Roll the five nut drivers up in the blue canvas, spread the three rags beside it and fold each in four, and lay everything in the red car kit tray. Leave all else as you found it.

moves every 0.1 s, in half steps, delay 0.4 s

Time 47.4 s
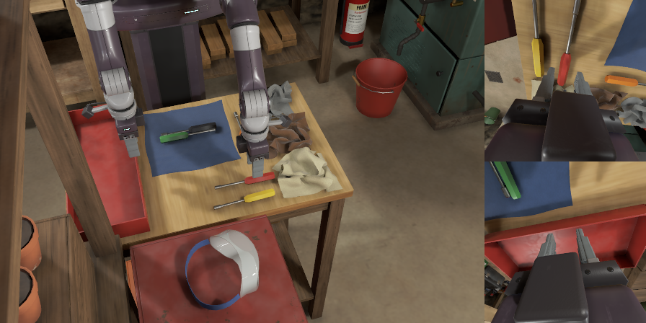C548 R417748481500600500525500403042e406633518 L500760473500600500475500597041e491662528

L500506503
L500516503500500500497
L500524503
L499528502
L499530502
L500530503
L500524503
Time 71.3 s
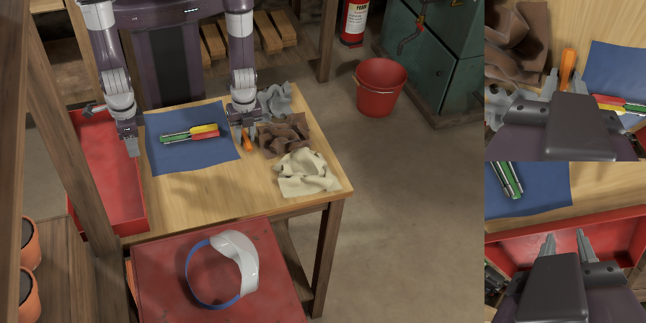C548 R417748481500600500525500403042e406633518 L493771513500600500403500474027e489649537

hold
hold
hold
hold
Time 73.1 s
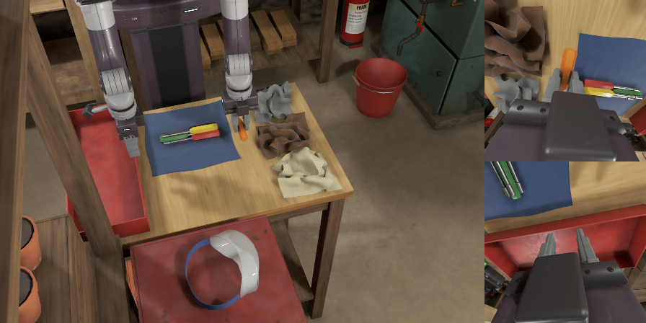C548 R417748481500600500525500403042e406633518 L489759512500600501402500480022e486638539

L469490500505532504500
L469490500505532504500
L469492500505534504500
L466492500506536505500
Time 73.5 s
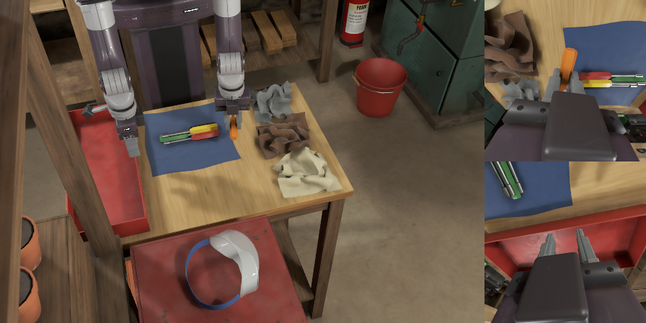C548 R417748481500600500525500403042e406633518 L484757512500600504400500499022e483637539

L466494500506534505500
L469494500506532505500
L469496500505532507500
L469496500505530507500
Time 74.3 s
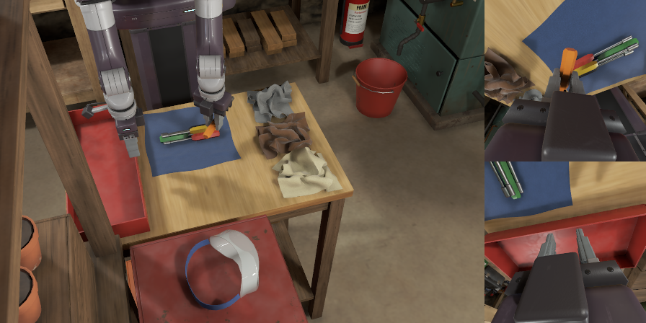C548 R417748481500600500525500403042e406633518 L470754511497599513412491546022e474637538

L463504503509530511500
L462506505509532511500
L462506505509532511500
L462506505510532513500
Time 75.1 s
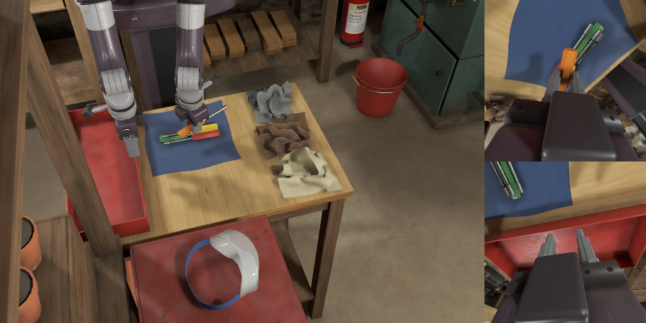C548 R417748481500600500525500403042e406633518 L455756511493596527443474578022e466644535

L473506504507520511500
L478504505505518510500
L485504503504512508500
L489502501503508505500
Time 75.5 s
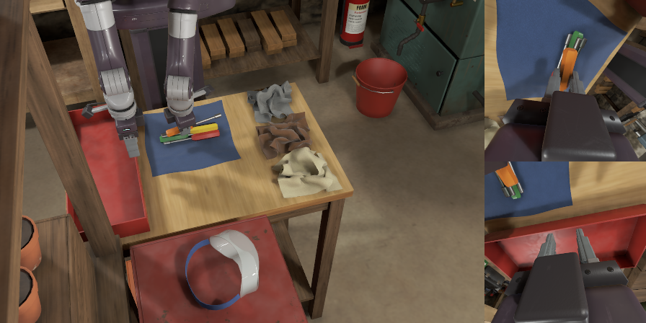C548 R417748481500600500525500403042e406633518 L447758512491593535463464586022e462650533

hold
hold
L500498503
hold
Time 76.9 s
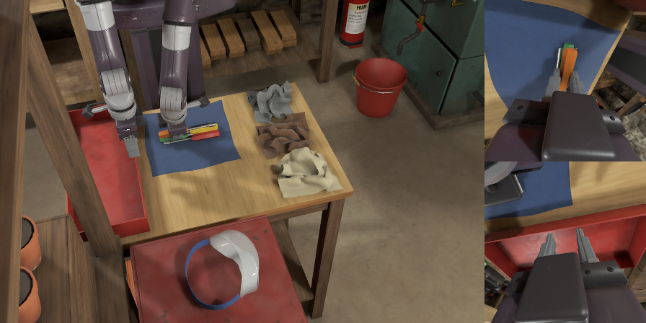C548 R417748481500600500525500403042e406633519 L442763512490591541477458588022e459656530

hold
hold
hold
hold
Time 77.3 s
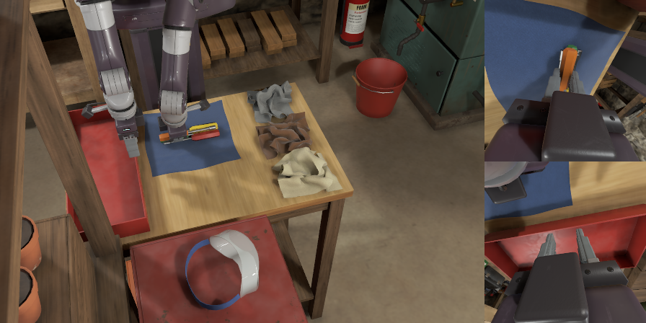C548 R417748481500600500525500403042e406633519 L442766512490591541477458588022e458659530

hold
L502498501500500500507
hold
L500498503500500500510
L500498503499500502506
hold
L502498501500500500500
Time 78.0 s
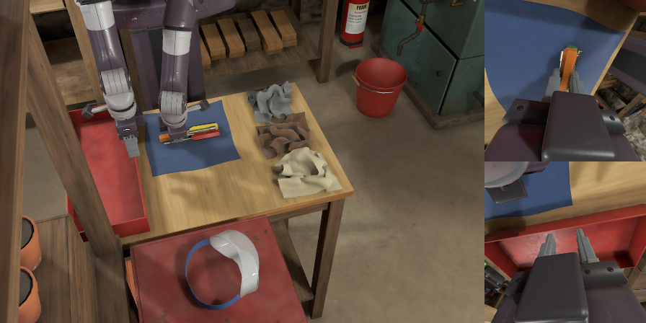C548 R417748481500600500525500403042e406633519 L442766512490591541477458588022e458659530

hold
hold
hold
R503498500 L502490501
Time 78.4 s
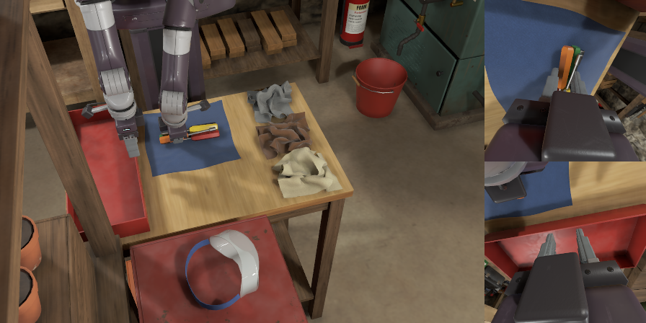C548 R417748481500600500525500403042e406633519 L442766512489591541477458588028e459659530

R506498500 L503480500
R508498499503500500500 L502474494
R508498499 L502472491500500500503
R510498501504500501500 L502478491500500500503
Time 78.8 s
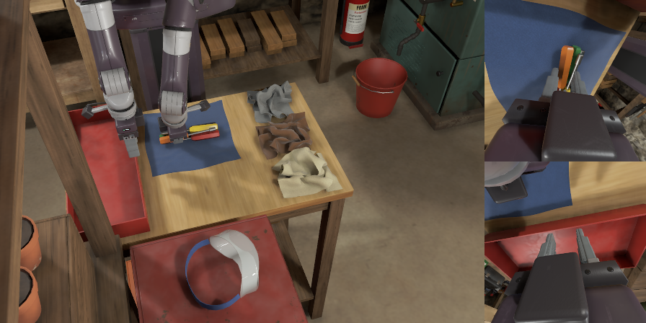C548 R417748481500600500525500403042e406633519 L442766512489591541477458588028e459659530

R512498502 L503488497
R509498502502500501500 L503494503
hold
L502498501
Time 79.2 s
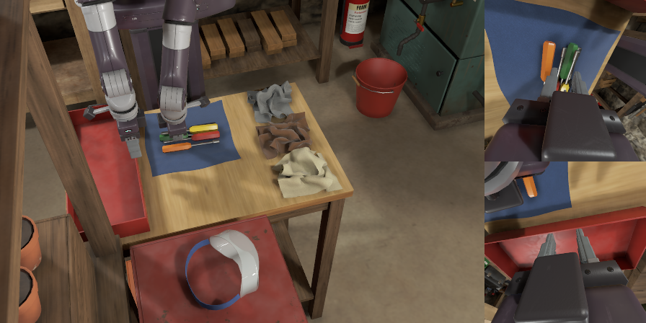C548 R418748480500600502525502403042e407634518 L443761510489591541477458588031e459656530

hold
hold
R503500503 L513494498494500498510
R507502504497500500500 L523488491487500497507
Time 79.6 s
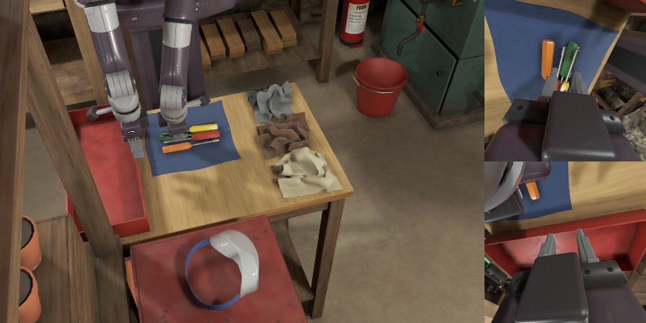C548 R420748480499600503525503403042e408635518 L443760510489591541477458588031e459654530

R512504505496500499500 L532486487483500496500
R515506507496500499497 L539486485478500495496
R519508508 L543488484478500495500
R522512508498500499500 L544490482478500495500
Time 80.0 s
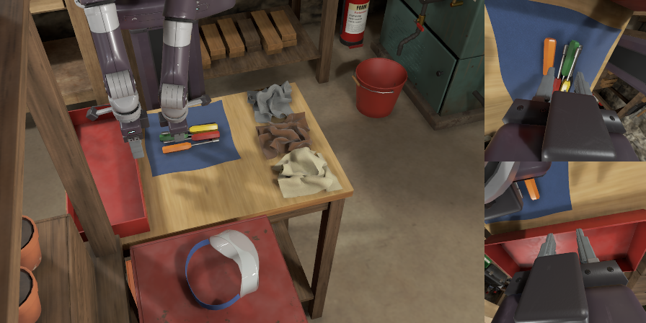C548 R420748480499600503525503403042e408635518 L445759509490592538477461589041e460653529

R528518508498500499500 L546498479481500494500
R533524510 L546506479481500494500
R541528514 L549516479482500493500
R545534517500500500497 L551520477484500494503
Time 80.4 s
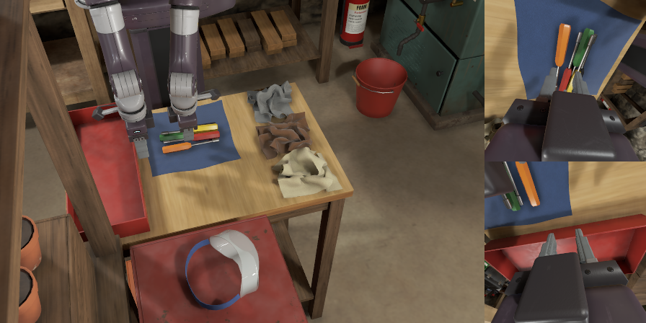C548 R424750481500600501525501403039e410635518 L453757506493597524475475594033e463645531

R548538517 L549522476484500497500
R545536515498500499500 L544524479485500496500
R538530514 L537520484488500495500
R527522512 L526514488491500498500
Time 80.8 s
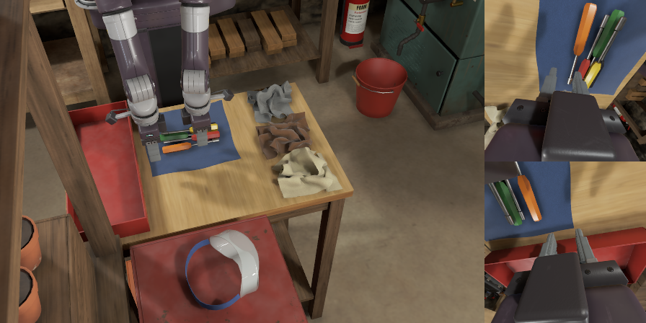C548 R431756483500600500525500403039e415640519 L463759501497599511475489596033e468643531

R513510506 L512506495
L503500500498500499500
L499498502
hold
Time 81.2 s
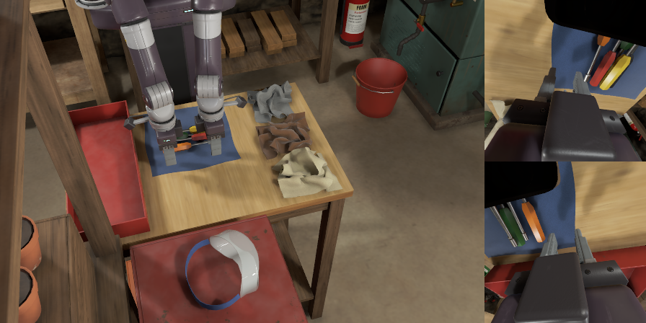C548 R440764486500600500525500403036e422647519 L472764496499600502475498597036e473646530

hold
R500498503
R500502503 L500502503
R500506503 L500508503
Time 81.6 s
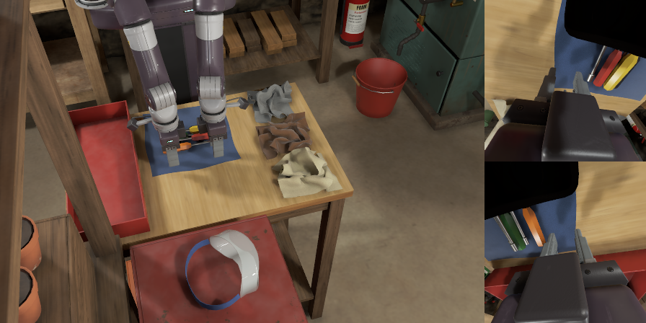C548 R441765486500600500525500403036e423649520 L473765495500600500475500597036e474647530

R499512502 L500514503
R499518502 L499518502
R500520503 L499518502
R499520504 L500520503
R500518503 L500518503
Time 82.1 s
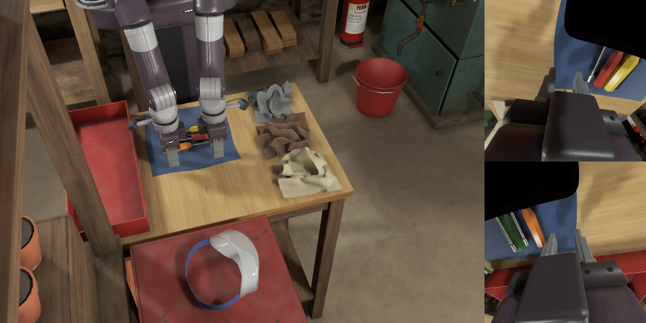C548 R442766486500600500525500403036e423650519 L473766496500600500475500597036e474648530

R499514502 L499514502
R499508502 L500508503
hold
hold
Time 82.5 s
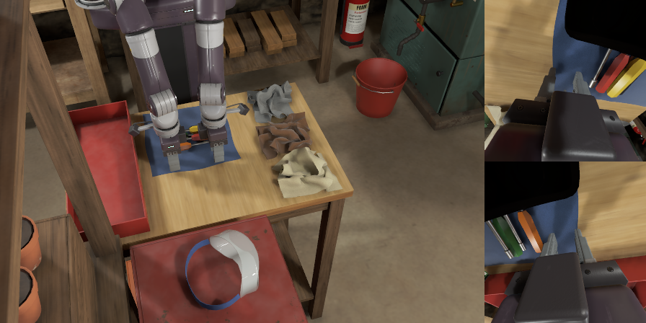C548 R441771487500600500525500403036e423653519 L473771496500600500475499597036e474652529

L499498502
R500498503500500500497
R500498503500500500509
hold
hold
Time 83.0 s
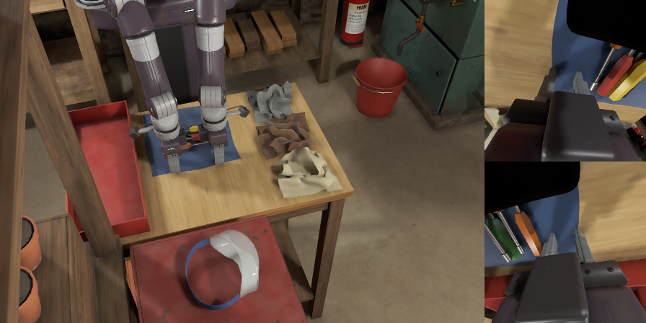C548 R441772487500600500525500403036e423656519 L473772496500600500475500597036e474654528

R499500502 L500500503
R499502502 L500502503
R499502502 L499504502
R499504502 L499504502500500500497
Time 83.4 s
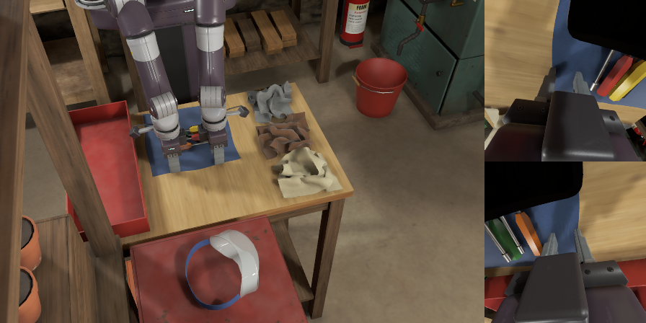C548 R441772487500600500525500403035e424655519 L473772496500600500475500597036e474654528

hold
hold
R499502502
R499502502502500501496 L500504503500500500497
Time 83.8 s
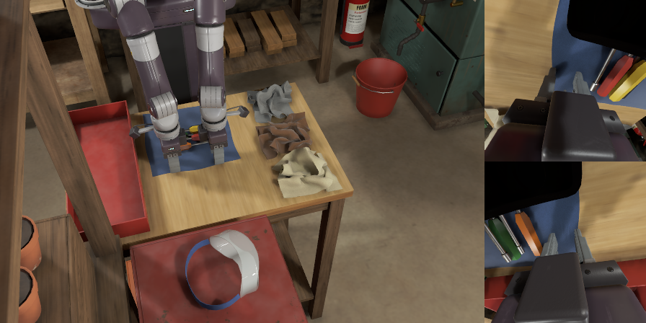C548 R441772487500600500525500403035e423656519 L473773496500600500475500597036e474654528

R500502503
R498502506500500500496 L499504507500500500496
R499502507 L499502507
R498502509500500500495 L498502509503500500496
R498502509 L498504509
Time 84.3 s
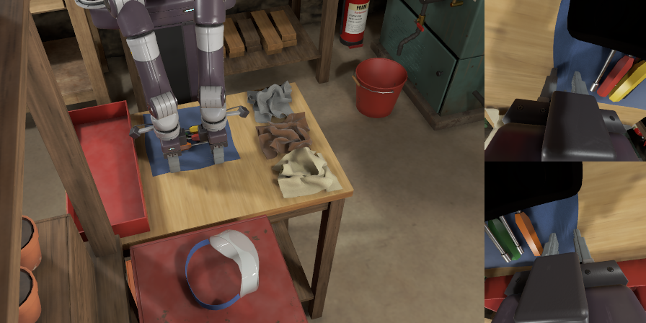C548 R441772486500600500525500403031e424656519 L473773496500600500475500597031e474654528

R497502510502500501496 L498504509500500500495
L499502510
R496504507503500500495 L499502510500500500496
R498504509 L498504509
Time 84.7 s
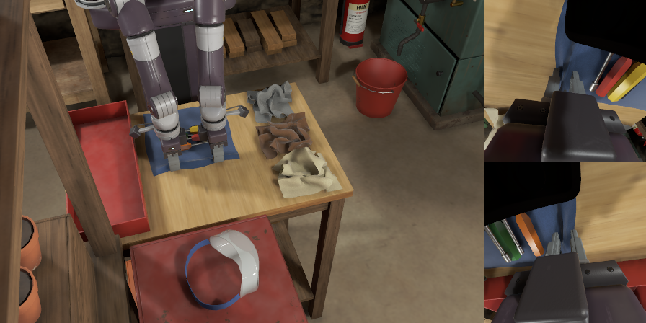C548 R441772487500600499525499403022e424655519 L473773496500600500475500597023e474654529

R497502510500500500496 L498504509503500500496
R497504510 L498504509
R496502507502500501497 L498504509500500500497
R496502507 L498504512
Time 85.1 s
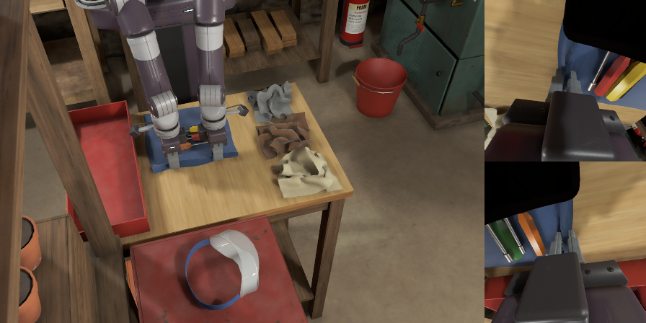C548 R441772488500600500525500403014e424655519 L473773497500600499475501597014e474653529

R496504507500502500497 L499504510500500500497
R498502509 L499504510
R498502509 L499504510503500500500
R496504507 L498504509
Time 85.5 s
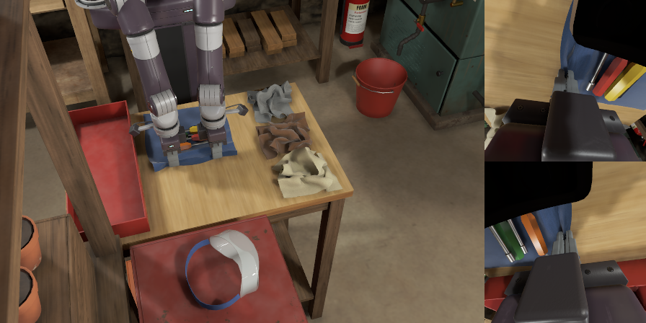C548 R441772489500600500526500403005e424655519 L472773498500600500475500597005e474653529

hold
R496504505502500501504 L500504506500500500504
hold
hold
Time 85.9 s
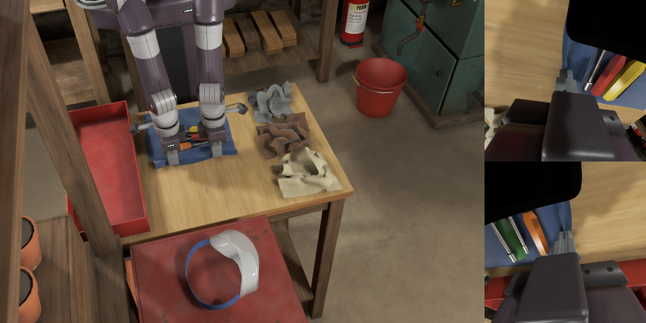C548 R441772490500600499525499403002e424654520 L472773499500600499475500597002e473653529

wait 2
R498496506 L499496507
R496488507500500500500 L499486507
R496478505497500497500 L498476506497500497500
R495470506496500499500 L497472510
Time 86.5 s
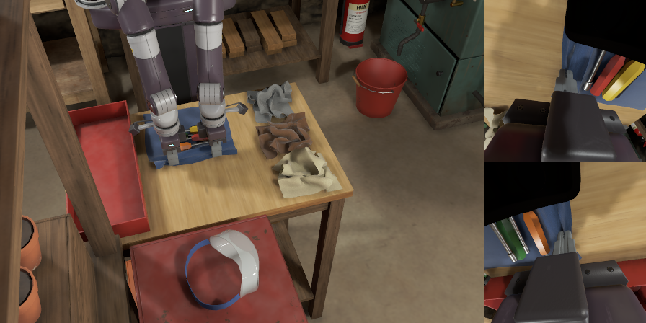C548 R441772490500600499525499403002e424654520 L472773499500600499475501597002e473653529

R495468509496500499500 L497470510496500499500
R497472510496500499500 L497472510494500498500
R498474512493500499500 L498474512494500498500
R496474515493500499500 L497476516494500498500
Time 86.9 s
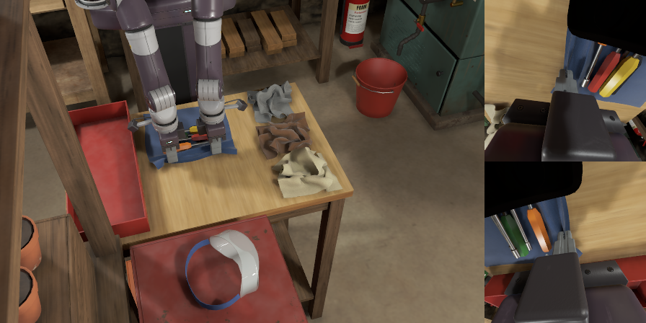C548 R440769491501600498525498403002e423651520 L472769500501600498475502597002e473650530

R493476520493500499500 L496474520491500498500
R492474525491500498500 L493474523490500497500
R492476528490500497500 L492476528490500497500
R492476528488500498500 L494476529490500497500
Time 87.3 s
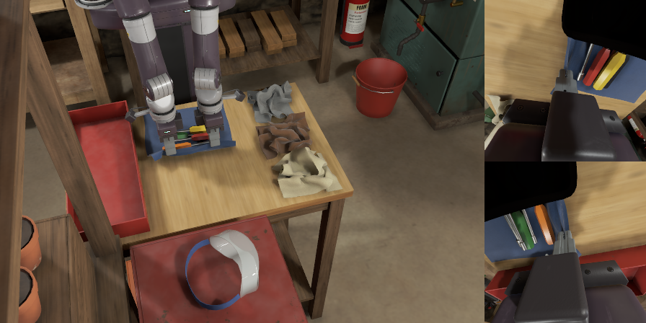C548 R440764493502600494525493403002e423645523 L471764502502600494475506597002e472643532

R492480528490500499500 L494478529491500498500
R494482526493500499500 L494482526491500498500
R495486522494500498500 L495488522494500498500
R496490515496500499500 L496492517497500497500
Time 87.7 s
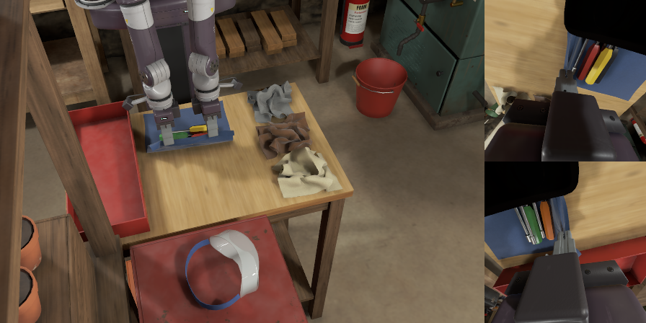C548 R438759498504599487525486404002e422638527 L470759507504599487475514596002e470637537

R496496507 L498496512498500499500
hold
hold
hold
